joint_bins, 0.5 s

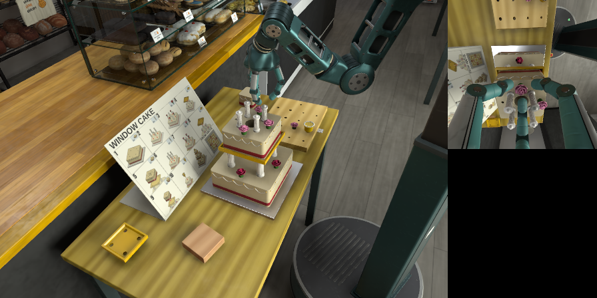R joints -52 12 123 -34 -112 -137, 328 241 265, -6 2 -100, -98 18 7, 36, tips 0 -27 152, 23 13 152, -23 13 152. Torso joints 835. Base. Camera -256 841 782, 61 -46 -65, -65 -76 -7

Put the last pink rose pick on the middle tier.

168 100 132 116 133 158 63 128 128 128 128 128 128 128 128 128 128 128 128 128
